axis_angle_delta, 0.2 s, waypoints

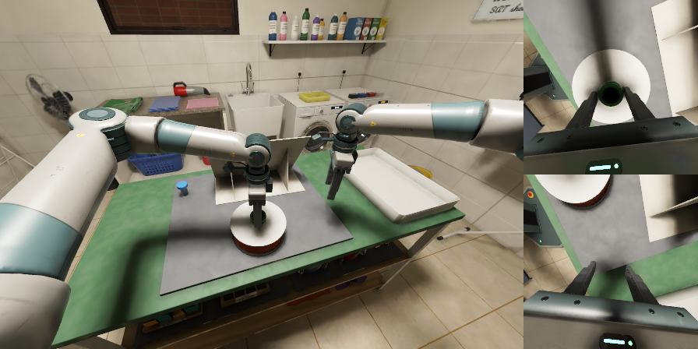R 640 -200 160, 0 0 -100, 99 -13 0, 70. L 541 55 106, 0 0 -100, 100 9 0, 65. Base. Camera 143 7 597, 79 7 -61, 9 -100 0

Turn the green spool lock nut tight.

left position: 0.0 0.0 0.0; rotation: -0.01 0.00 1.00 34.5
base: 0.0 0.0 0.0
